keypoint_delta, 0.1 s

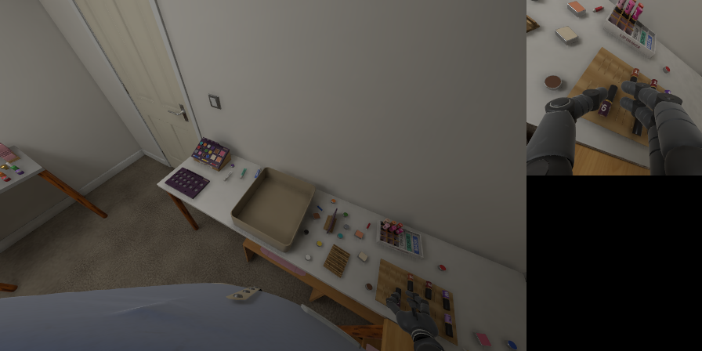R 580 891 89, 40 66 63, 91 -38 -18, 20, tips 0 -22 177, 15 21 178, -15 21 178. Base. Camera 968, 0 76 65, 100 1 0

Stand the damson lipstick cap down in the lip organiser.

R497512481500491508493502503t500500500i500499500m500500500
